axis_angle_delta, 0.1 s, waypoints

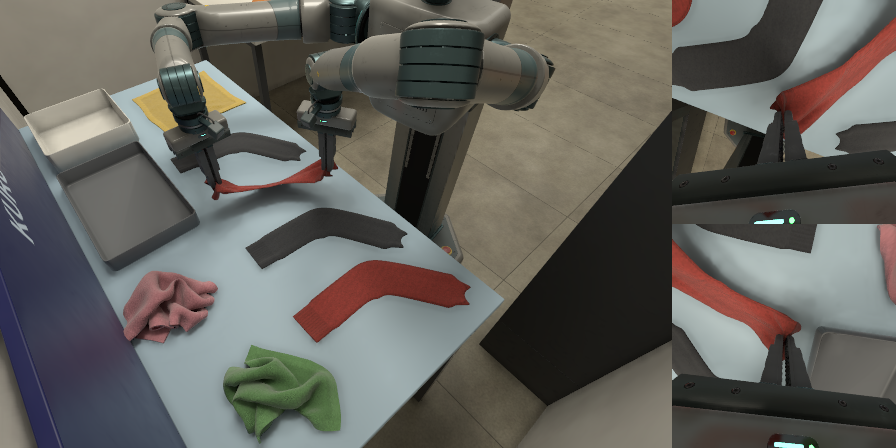R 583 -244 102, 0 0 -100, 99 -16 0, 6. L 359 -66 102, 0 0 -100, 39 -92 0, 4. Base. Camera 897 411 765, -48 -40 -79, -64 77 0

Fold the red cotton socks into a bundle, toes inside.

right position: 0.5 2.7 3.3; rotation: -0.90 0.39 0.20 0.2; gripper: 0.7
left position: 0.5 2.7 3.3; rotation: -0.39 0.01 -0.92 0.2; gripper: 0.1
base: 0.0 0.0 0.0
